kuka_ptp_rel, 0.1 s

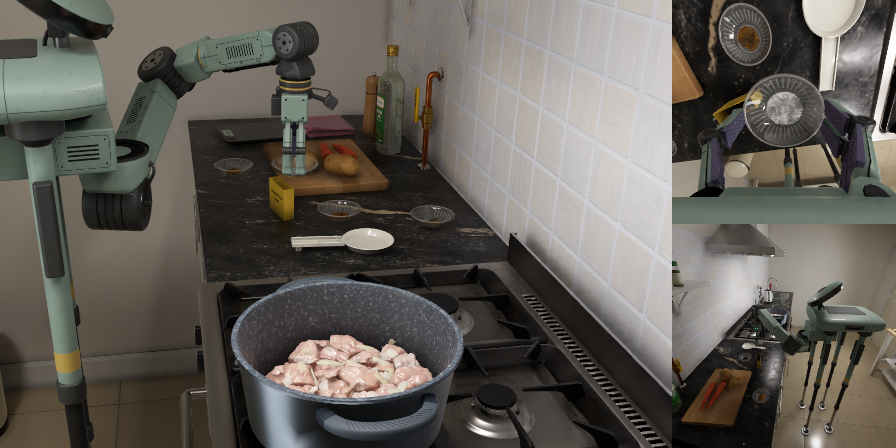R joints -69 117 59 112 53 106 -38, 584 19 156, -1 1 -100, -30 -95 0, 93. Torso joints 598. Base. Camera 144 -1512 693, 30 87 -39, 95 -32 2

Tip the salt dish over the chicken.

PTP_REL {A1 4.65, A2 -0.70, A3 0.01, A4 -0.91, A5 0.75, A6 0.92, A7 -3.76}
GRIP(88.5)
